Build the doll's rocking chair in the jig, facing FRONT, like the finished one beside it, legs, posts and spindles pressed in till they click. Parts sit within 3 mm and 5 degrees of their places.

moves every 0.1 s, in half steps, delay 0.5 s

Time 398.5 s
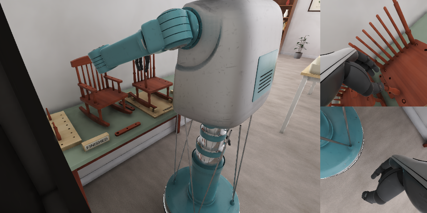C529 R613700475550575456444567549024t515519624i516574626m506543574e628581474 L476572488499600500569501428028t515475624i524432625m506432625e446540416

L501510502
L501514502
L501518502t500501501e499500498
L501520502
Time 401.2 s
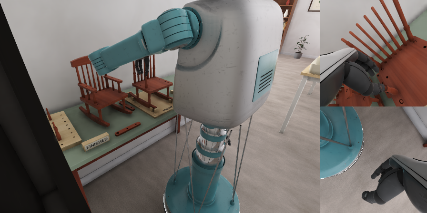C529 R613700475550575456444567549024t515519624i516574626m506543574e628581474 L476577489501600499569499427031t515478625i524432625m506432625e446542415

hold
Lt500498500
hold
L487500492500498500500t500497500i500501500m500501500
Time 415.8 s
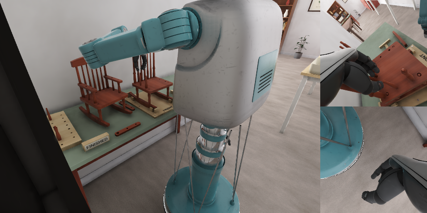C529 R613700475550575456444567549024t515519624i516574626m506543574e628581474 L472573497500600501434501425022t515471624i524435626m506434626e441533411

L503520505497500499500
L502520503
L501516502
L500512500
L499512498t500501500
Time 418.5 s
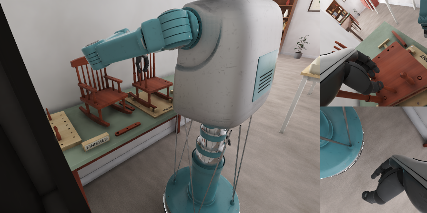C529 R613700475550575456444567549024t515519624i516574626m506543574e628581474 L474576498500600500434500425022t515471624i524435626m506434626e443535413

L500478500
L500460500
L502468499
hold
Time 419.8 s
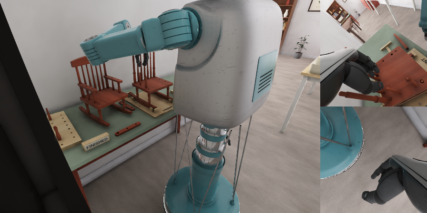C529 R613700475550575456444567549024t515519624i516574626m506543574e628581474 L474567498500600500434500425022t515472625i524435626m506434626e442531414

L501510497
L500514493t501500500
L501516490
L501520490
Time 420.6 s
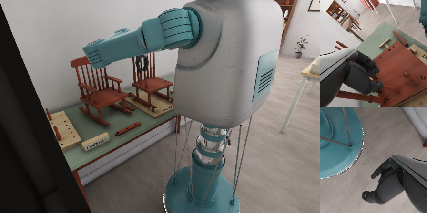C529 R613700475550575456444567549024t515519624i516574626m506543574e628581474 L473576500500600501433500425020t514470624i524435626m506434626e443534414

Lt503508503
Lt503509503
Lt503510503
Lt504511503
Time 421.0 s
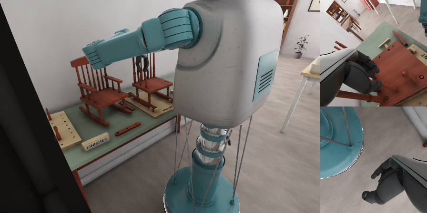C529 R613700475550575456444566549024t515519624i516574626m506543574e628581474 L474577499499600501433500425017t514467623i524435626m506434626e443535413

L500528496t504512503
L500530496t504513503
Lt504513503
L498532494t504514503
Lt504514503
Lt504515503
hold
Lt502515503
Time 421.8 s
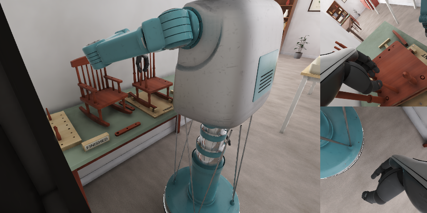C529 R613700475550575456444566549024t515519624i516574626m506543574e628581474 L474577500499600501433500425019t515468623i524435626m506434626e443535413

Lt501513502
L498530494
Lt500506501
L498530497t500503501
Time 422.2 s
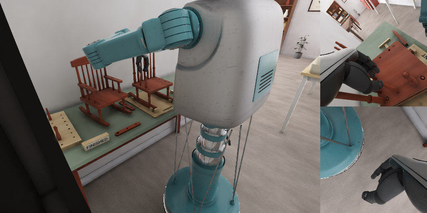C529 R613700475550575456444566549024t515519624i516574626m506543574e628581474 L474576500499600501433500425021t517470624i524435626m506434626e443535413

L498530497t500502500
Lt499500500
Lt500499500
Lt500499500
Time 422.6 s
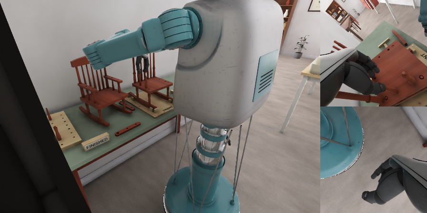C529 R613700475550575456444566549024t515519624i516574626m506543574e628581474 L474577499499600500433500425029t517479626i524435626m506434626e443535413

Lt501499501
L500526496t501499501
L500520496
L500512496t502500501
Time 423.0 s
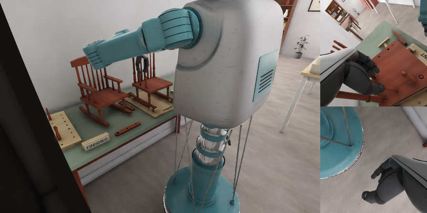C529 R613700475550575456444566549024t515519624i516574626m506543574e628581474 L474578499499600500433499425028t515477625i524435626m506434626e443535414

L501502497
L499490498
L500474500t501501500
L500468500
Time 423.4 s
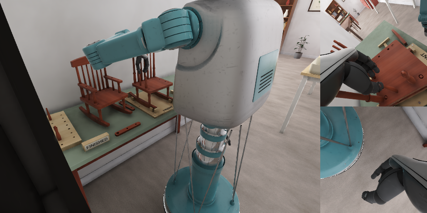C529 R613700475550575456444566549024t515519624i516574626m506543574e628581474 L474578499499600500433499425023t514472625i524435626m506434626e443535413

L500480500t499499499
L500494500
hold
hold
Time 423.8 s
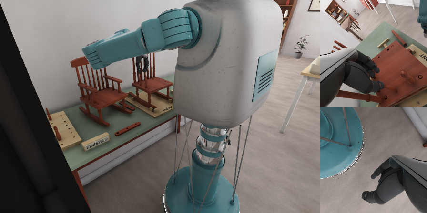C529 R613700475550575456444567549024t515519624i516574626m506543574e628581474 L474576499500600500433500426023t516473625i524435626m506434626e443535413

L486494471500488500500t500502500i500498500m500498500
L471490440500476500500
L457486416500468500500t500502500i500498500
L454486406500464500500
L450486401500462500500e486476378
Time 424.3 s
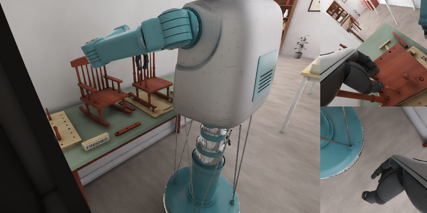C529 R613700475550575456444567549024t515519624i516574626m506543574e628581474 L474572499500600500433500425022t515472624i524435626m506434626e442533413

L448488401500462500500e496472376
L448492401499462498500e507470379
L446494402499462498500
L442496407499462498500
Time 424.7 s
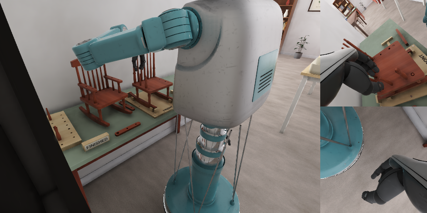C529 R613700475550575456444567549024t515519624i516574626m506543574e628581474 L468570488500600500445500417026t515474625i524433626m506433626e439532400

L436496413500460500500
L429496420500460500500
L423496426498462501500
L418500432497462499500
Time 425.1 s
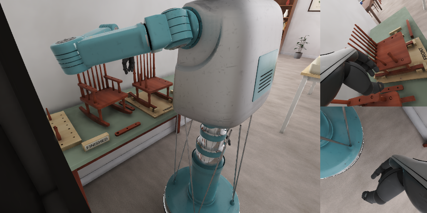C529 R613700475550575456444567549024t515519624i516574626m506543574e628581474 L457568467500600501470501404027t515474624i524432626m506432626e437527374

L414506434499462498500
L414514437500460500500
L416526440500460500500
L417538442500462500500
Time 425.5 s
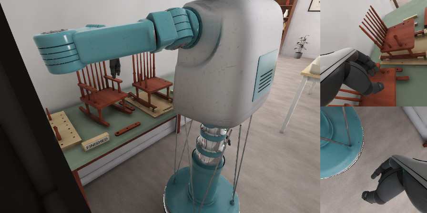C529 R613700475550575456444567549024t515519624i516574626m506543574e628581474 L444567449500600501499501400027t515474624i524432626m506432626e444519352

L419548441498462501500
L421556441498462501500
L425564444499462503500
L428568444501462502500
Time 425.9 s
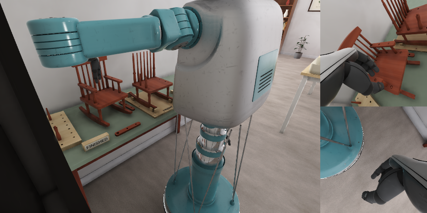C529 R613700475550575456444567549024t515519624i516574626m506543574e628581474 L426568435500600500527500404027t515474624i524432626m506432626e450513342

L431570445500462500500
L432570446500462500500
L435570447498464501500
L447564455498468501500
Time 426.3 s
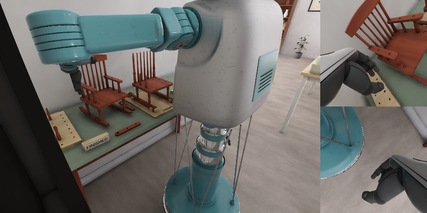C529 R613700475550575456444567549024t515519624i516574626m506543574e628581474 L409577422501600500553500415027t515474624i524432626m506432626e452512339

L459550467499476503500
L476528482501486502500
hold
hold
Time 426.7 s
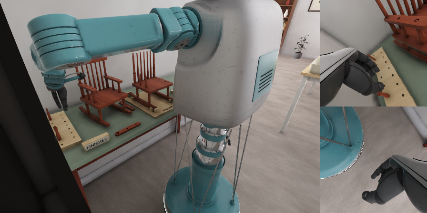C529 R613700475550575456444567549024t515519624i516574626m506543574e628581474 L394592411501600501574500433027t515474624i524432626m506432626e451515340

hold
hold
L502518499498500501500
L503538498
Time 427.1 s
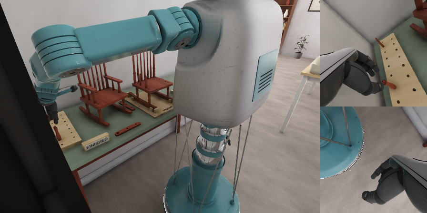C529 R613700475550575456444567549024t515519624i516574626m506543574e628581474 L385602403500600501585500447027t515474624i524432626m506432626e449519344

L504548500
L502548499
L500546500
L499546498e490520521
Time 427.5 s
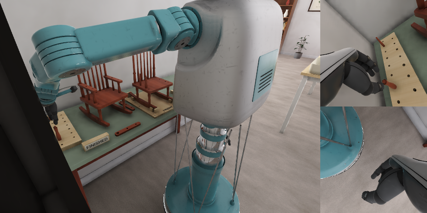C529 R613700475550575456444567549024t515519624i516574626m506543574e628581474 L385602403500600501585500447027t515474624i524432626m506432626e449519344

L500546500
L498540501
L502526499
hold
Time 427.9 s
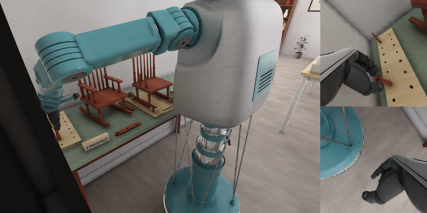C529 R613700475550575456444567549024t515519624i516574626m506543574e628581474 L385611403500600500585500447027t515474624i524432626m506432626e448524346

L500500500
Lt500496500i500504500m500503500
Lt500494500i500506500m500506500
Li500506500
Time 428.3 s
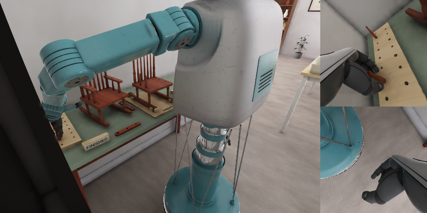C529 R613700475550575456444567549024t515519624i516574626m506543574e628581474 L385620403500600500585500447027t515474624i524432626m506432626e447528350

Lt500495500i500506500m500506500
Lt500495500i500506500m500506500
Lt500495500i500506500m500506500
Lt500500499i500505500m500501500
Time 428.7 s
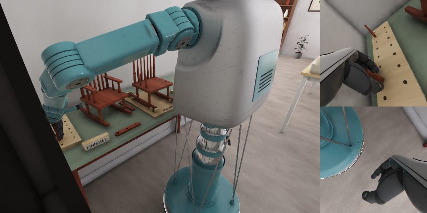C529 R613700475550575456444567549024t515519624i516574626m506543574e628581474 L386622403500600500585500447025t515473624i524433626m506433626e447529350

Lt500496498i499503498m500502498
Lt501491497i499504498m500504498
Lt501489497m500504498
Lt501492498i499503499m500503499
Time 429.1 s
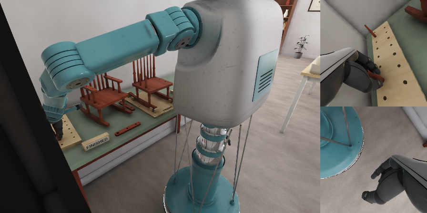C529 R613700475550575456444567549024t515519624i516574626m506543574e628581474 L386622403500600500585500447012t515467625i524441626m506440626e447529350

hold
hold
L500476500
L500448500500502500500i499504498
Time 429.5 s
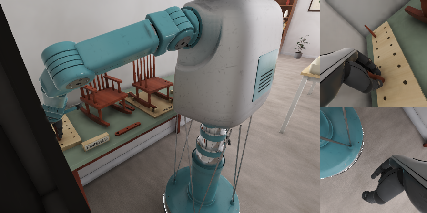C529 R613700475550575456444567549024t515519624i516574626m506543574e628581474 L386622403500600500585500447010t515467624i524443626m506442625e447529350

L503418505499506503500t501492498
L509402511499510503500
L517394520501512502500t501491498i499505499m500504498
L525394527502512503500
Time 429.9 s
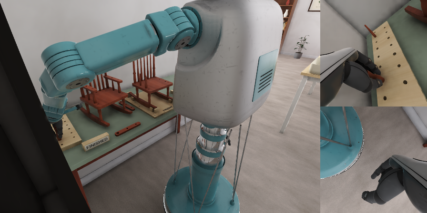C529 R613700475550575456444567549024t515519624i516574626m506543574e628581474 L386622403500600500585500447009t515466624i524442626m506442626e447529350

L534400538502510503500t501491497
L543406548501508502500
L551418560501508502500
L558430567501506502500
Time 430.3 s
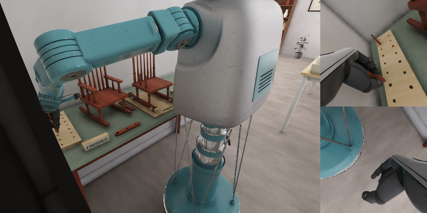C529 R613700475550575456444567549024t515519624i516574626m506543574e628581474 L386606404498600500583501444009t515466624i524442625m506442626e448520344

L562442574500504500500
L567452578500504500500
L569458581502504499500
L572462582502504499500
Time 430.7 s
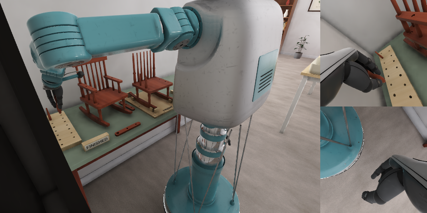C529 R613700475550575456444567549024t515519624i516574626m506543574e628581474 L393585412496600501579504438009t515466624i524442626m507442625e452513339

L574466581501504502500
L574468581501504502500e465526563
L577470581501506502500
L578474580
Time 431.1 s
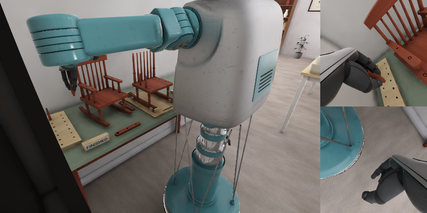C529 R613700475550575456444567549024t515519624i516574626m506543574e628581474 L406572426494600502576505436009t515466624i524442626m507442625e450513341

L582480578500506500500
L583484577501506502500
L585490576501508502500e481522607
L588496577501508502500e489518612
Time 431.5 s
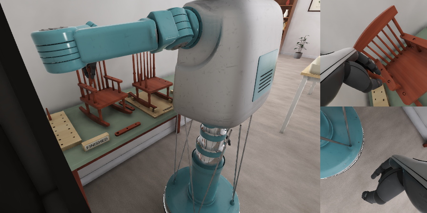C529 R613700475550575456444567549024t515519624i516574626m506543574e628581474 L422564443494600503575507434009t515466624i524442626m507442625e444519352

L587502575501510502500
L587506575502510503500
L587514572502510503500
L587520572502512503500
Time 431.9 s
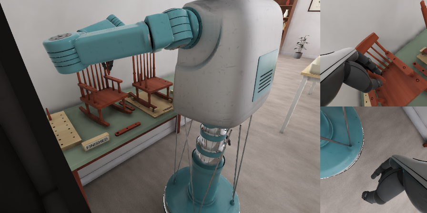C529 R613700475550575456444567549024t515519624i516574626m506543574e628581474 L439560460493600504572508431009t515466624i524442626m507442625e437525372

L586526570502514503500e533518595
L587530568503514505500e538518588
L587536565505514504500e543522582
L587542561504514502500e548526574
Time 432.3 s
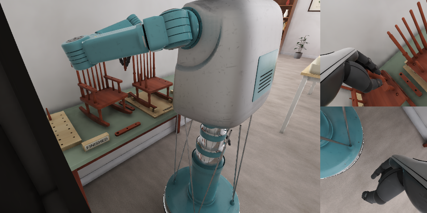C529 R613700475550575456444567549024t515519624i516574626m506543574e628581474 L457560476491599505567510426009t515466624i524442626m507442625e437530396

L586546556504514502500e552528566
L587550553504512502500e558530560
L588556548504510502500e562532555
L585558543504510502500e562530548
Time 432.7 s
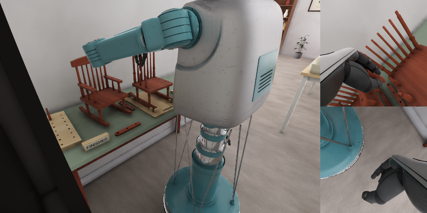C529 R613700475550575456444567549024t515519624i516574626m506543574e628581474 L475564491489599507559513421009t515466624i524442626m507442625e444534417

L571552533504508502500e553526537
L555542522503506501500
L531524511
hold
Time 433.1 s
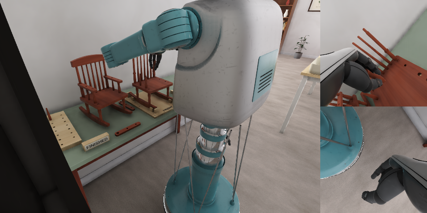C529 R613700475550575456444567549024t515519624i516574626m506543574e628581474 L494574503487599511551516416009t515466624i524442626m507442625e455540431

hold
hold
L497508499t501488496i499508497m499506497
L494516499501500502500t501487496m499507497
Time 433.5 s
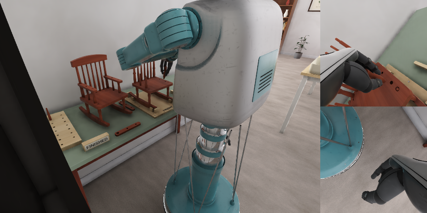C529 R613700475550575456444567549024t515519624i516574626m506543574e628581474 L509585510486598513546518413009t515466624i524442626m507442625e467545440

L494516499
L497510499
L502504499
L503504498
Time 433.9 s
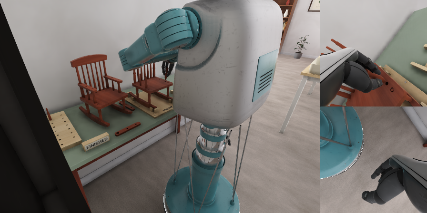C529 R613700475550575456444567549024t515519624i516574626m506543574e628581474 L511586511487598514546518413009t515466624i524442626m507442625e468546440

hold
L502502496499500498500
L498502501494500494500
L494502506488500489500
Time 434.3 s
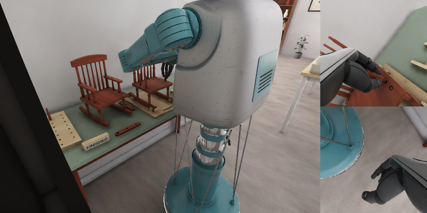C529 R613700475550575456444567549024t515519624i516574626m506543574e628581474 L510589511486598514546519413007t515465624i525443626m506443625e468547439

L491502508486500485500
L491502508486500485500
L493504507488500489500
L496506505492500491500
